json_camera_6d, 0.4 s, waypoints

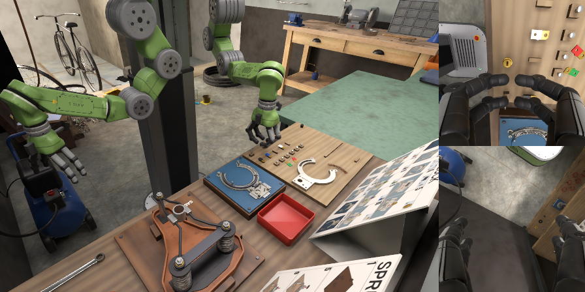R -508 81 774, -1 81 58, 96 17 -22, 126, tips 18 -74 147, 18 74 147, -18 74 147, -18 -74 147. L 158 -10 902, 0 82 58, 71 41 -58, 7, tips 18 11 130, 18 -12 131, -18 -12 130, -18 11 130. Base. Camera 1365, 1 -82 -58
{"right": {"position": [-0.508, 0.081, 0.774], "rotation": [0.282, -0.556, 0.782, 0.959, 0.172, -0.223], "gripper": 0.126, "thumb": [0.018, -0.074, 0.147], "index": [0.018, 0.074, 0.147], "middle": [-0.018, 0.074, 0.147], "ring": [-0.018, -0.074, 0.147]}, "left": {"position": [0.158, -0.010, 0.902], "rotation": [0.708, -0.404, 0.579, 0.706, 0.409, -0.578], "gripper": 0.007, "thumb": [0.018, 0.011, 0.130], "index": [0.018, -0.012, 0.131], "middle": [-0.018, -0.012, 0.130], "ring": [-0.018, 0.011, 0.130]}, "base": [0.000, 0.000, 0.000]}

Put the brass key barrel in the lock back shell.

{"right": {"position": [-0.508, 0.081, 0.774], "rotation": [0.282, -0.556, 0.782, 0.959, 0.173, -0.223], "gripper": 0.126, "thumb": [0.018, -0.074, 0.147], "index": [0.018, 0.074, 0.147], "middle": [-0.018, 0.074, 0.147], "ring": [-0.018, -0.074, 0.147]}, "left": {"position": [0.161, -0.006, 0.923], "rotation": [0.705, -0.402, 0.584, 0.709, 0.410, -0.574], "gripper": 0.007, "thumb": [0.018, 0.011, 0.130], "index": [0.018, -0.011, 0.130], "middle": [-0.018, -0.012, 0.130], "ring": [-0.018, 0.012, 0.130]}, "base": [0.000, 0.000, 0.000]}
